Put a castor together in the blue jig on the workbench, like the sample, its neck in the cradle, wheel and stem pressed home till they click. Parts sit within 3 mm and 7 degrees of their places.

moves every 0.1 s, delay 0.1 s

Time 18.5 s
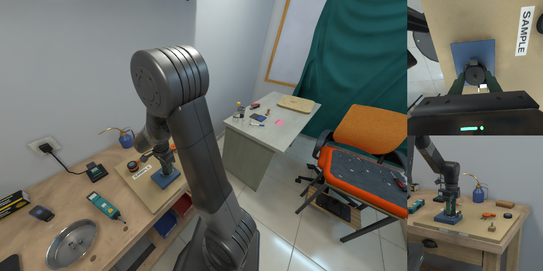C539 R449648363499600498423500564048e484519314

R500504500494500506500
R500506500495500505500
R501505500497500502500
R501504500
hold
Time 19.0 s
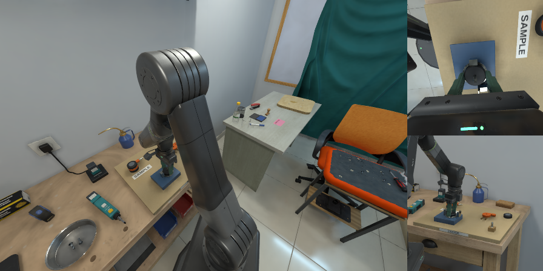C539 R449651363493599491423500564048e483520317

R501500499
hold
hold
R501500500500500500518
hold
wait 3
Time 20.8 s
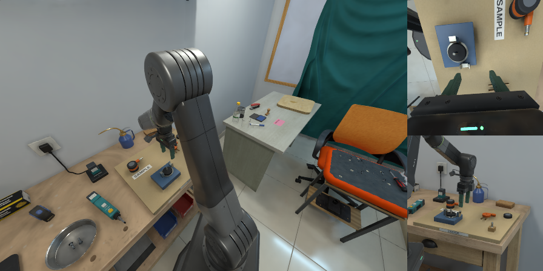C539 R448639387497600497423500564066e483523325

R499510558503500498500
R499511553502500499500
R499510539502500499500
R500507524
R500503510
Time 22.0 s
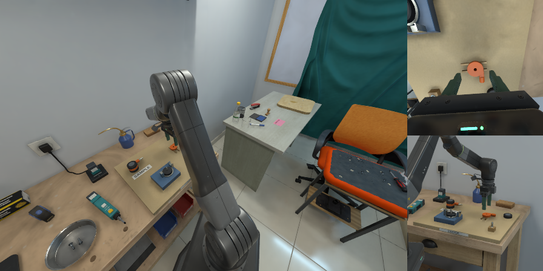C539 R447645412500600500423500564066e477534341

hold
hold
R501506499
R501513499
R500520499
R500523499
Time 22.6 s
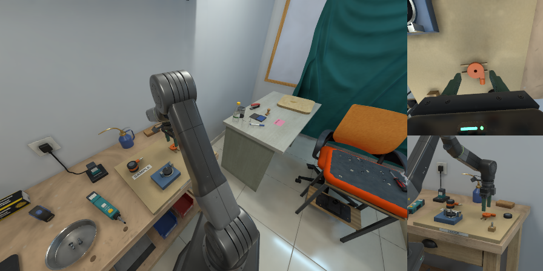C539 R447649412500600500423500564066e476537343

R500520498
R500512499
R501505499
hold
hold
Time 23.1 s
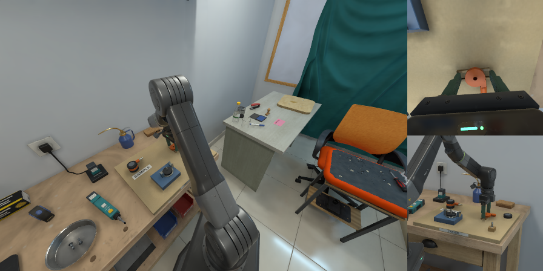C539 R447657412500600500423500564066e474539346

hold
R500499499500500500469
hold
hold
hold
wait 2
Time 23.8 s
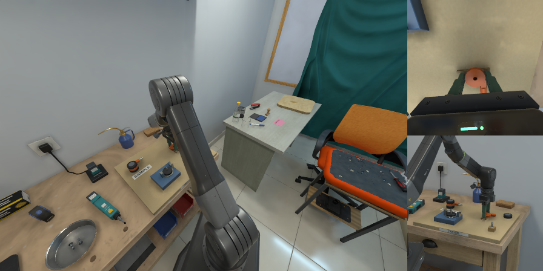C539 R447657412500600500423500564047e474539346

hold
hold
R501495498
R501489497
R501478494
R501465490
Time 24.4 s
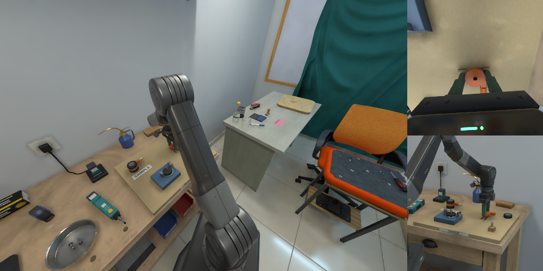C540 R447652411500600500423500564047e476537343

R502457481
R502458471
R502465461
R503476454
R504487449
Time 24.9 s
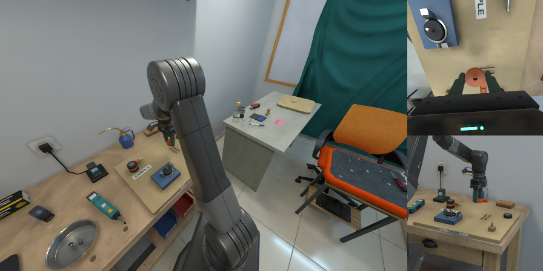C539 R448633394500600501423500564047e484523325

R504495447
R504499448
R504499451
R504499459
R503500472
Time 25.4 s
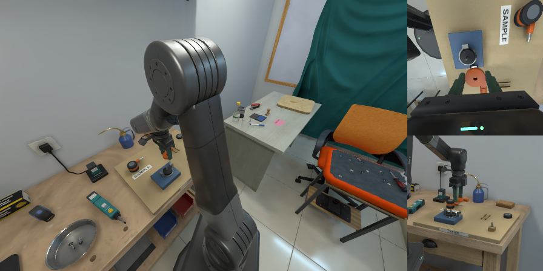C539 R450631368500600501423500564047e491515308

R501500486
R501500495
hold
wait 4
R501499501
hold
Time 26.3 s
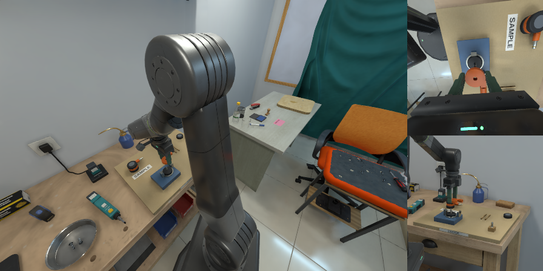C539 R450632364500600500423500564047e493515306

hold
hold
R500506497
R498513494
R497521494
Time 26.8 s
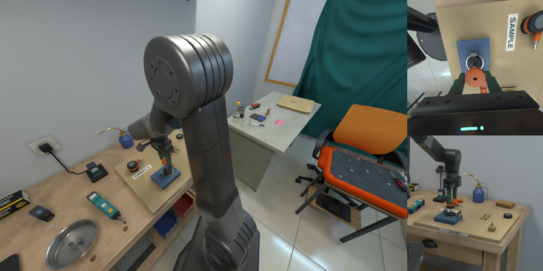C539 R449635363500600500423500564047e491515307

R497525495500499500500
R499524497
R501520499
R502515499
R501512500
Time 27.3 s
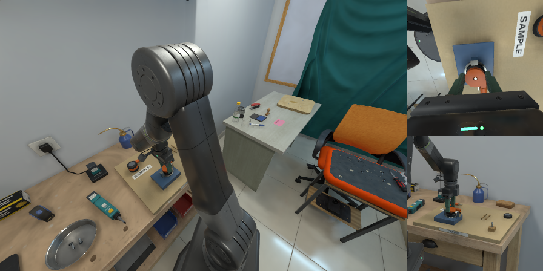C539 R449647362500600500423500563047e484518312

R501507500
hold
hold
R501500499500500500519
hold
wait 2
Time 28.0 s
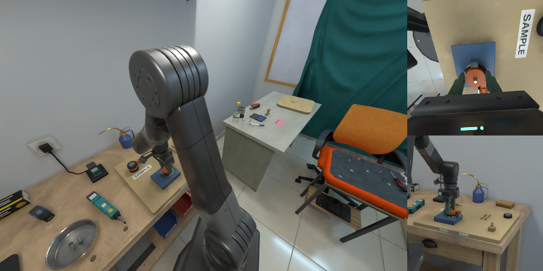C539 R448648362500600500423500563050e483519313

hold
hold
R501495500
R501488500
R501481507
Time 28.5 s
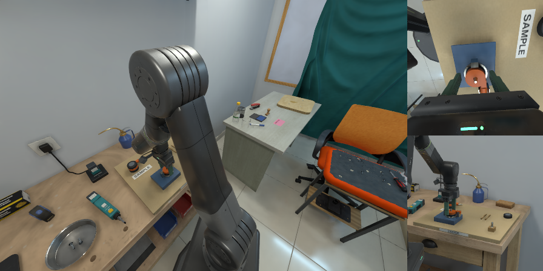C539 R449647362500600500423500563066e484518312

R502475519
R503478534
R504491546
R504501554
R504504556
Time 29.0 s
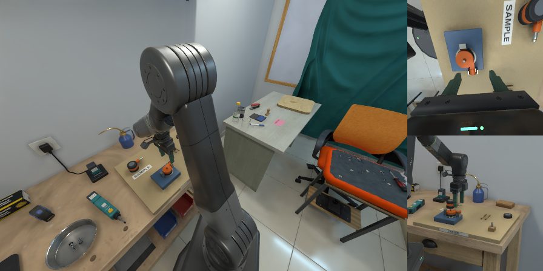C539 R449638379500600500423500563066e485521320

R505504554
R505504554
R505504554501501500500
R504505554
R504506554
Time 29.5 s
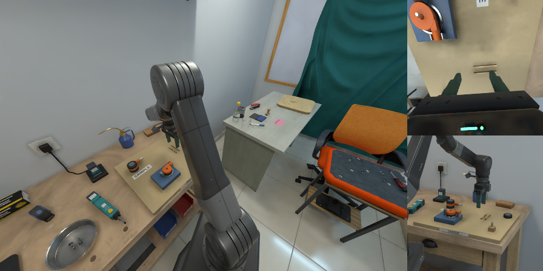C539 R452641409500600500423501564066e480532340

R504507554
R504508552
R504508549
R504507539
R503505526
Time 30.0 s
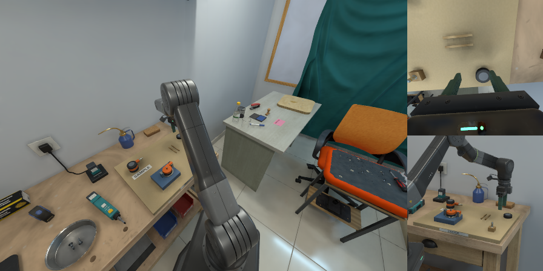C540 R454646438500600499423501564066e478549359

R501502513
R500500504
hold
R501499499
hold
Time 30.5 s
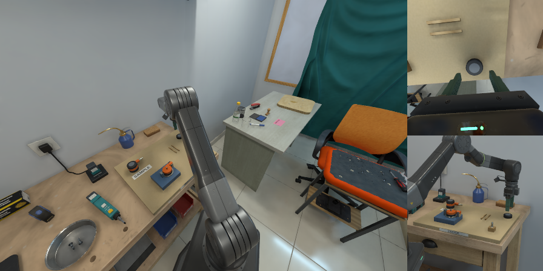C540 R454647444500600500423500564066e478552361

R500502498
R499508497
R499515497
R499521497
R500521497
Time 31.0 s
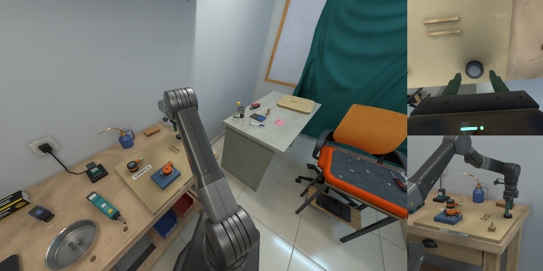C540 R453654443500600500423500564066e476554363

R500516498
R501508499
hold
hold
R500499499
hold
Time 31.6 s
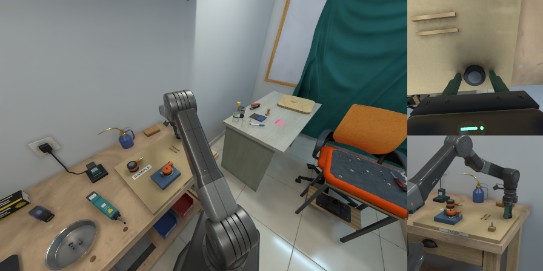C540 R453658443500600500423500564066e476556364

R500499499500500500469
hold
hold
hold
hold
hold
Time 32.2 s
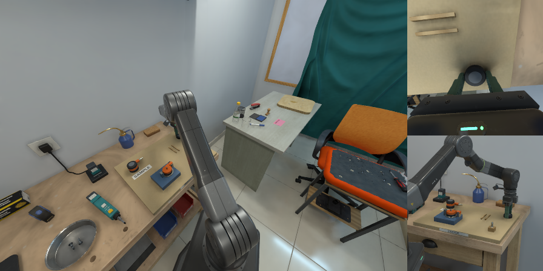C540 R453658443500600500423500564049e476557364

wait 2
R501495498
R501487496
R501475492
R500461487
R500454478
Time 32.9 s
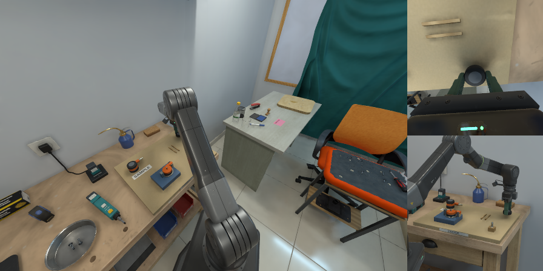C540 R453648440500600500423500564049e477550359

R500455468
R499463458
R498475450
R499486446
R499494443
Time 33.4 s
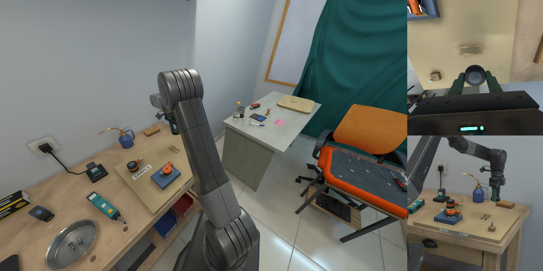C539 R453632417500600501423500564049e482531339

R499498442
R499499442
R499499443
R499499443
R499499444
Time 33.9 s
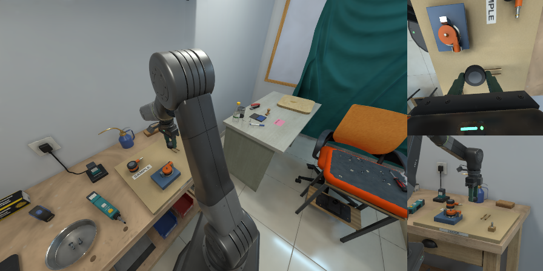C539 R452631385500600501423500564049e488519318

R499499446
R499499456
R500499470
R500500484
R501500494
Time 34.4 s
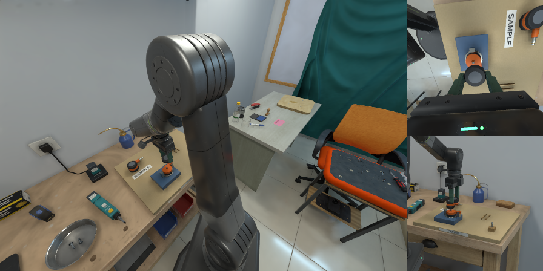C539 R451631366500600501423500564049e493515307

hold
hold
hold
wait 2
R499505498
R497513495
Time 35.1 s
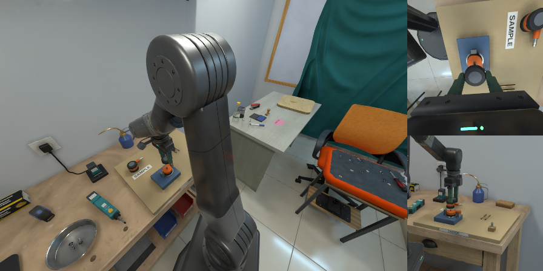C539 R451631365500600500423500564049e493515306

R496521495
R498525496
R500523497
R500518499500500501500
R501515499
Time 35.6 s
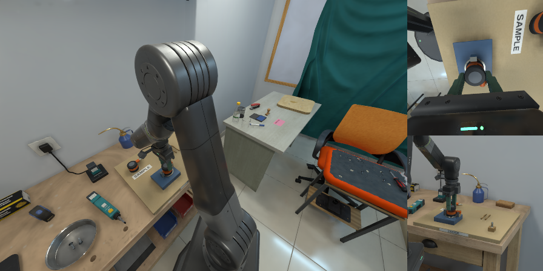C539 R449644363500600500423500564049e486518311

R501512499
R501510500
hold
R501505500
R501501500
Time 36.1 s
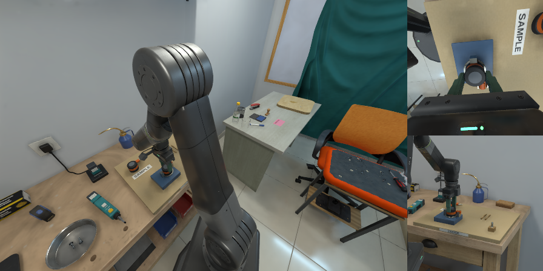C539 R449645363500600500423500564049e485518312

R501500500
hold
hold
R501500500500500500517
hold
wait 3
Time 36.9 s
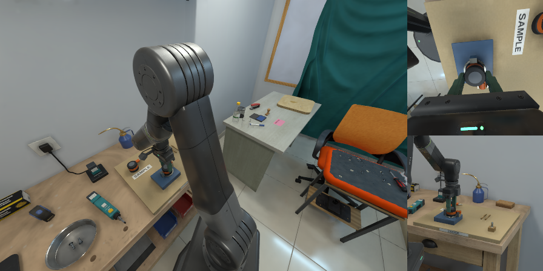C539 R449645363500600500423500564054e485518312

hold
R502495499
R502486500
R510481509503500498500
R524482523507500494500
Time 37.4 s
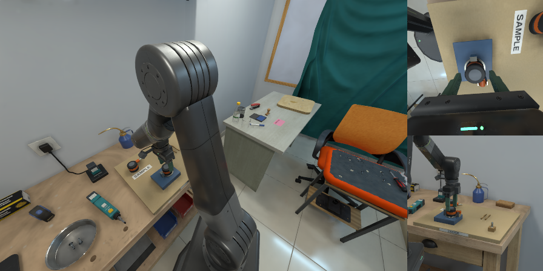C539 R450641364500600501423500564066e487517310

R535488535511500491500
R542496542513500489500
R545503544513500488500
R545506545514500489500
R544507544514500489500
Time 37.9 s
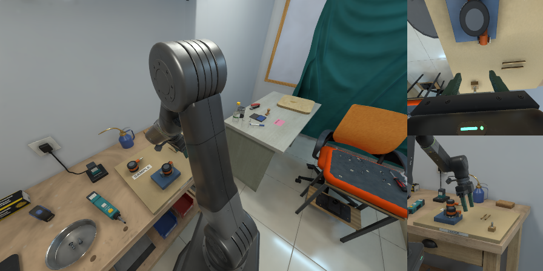C539 R473638387520595524423500564066e491517316

R542509541512500490500
R535509534510500492500
R524507523507500494500
R513505512504500497500
R506502504
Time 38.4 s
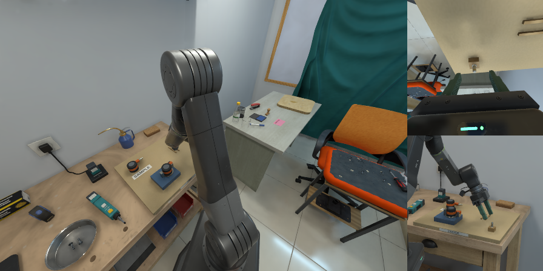C539 R488643403532587537423500564066e490521326

R502500500
R500499499501500500500
hold
hold
R503505502500500500464
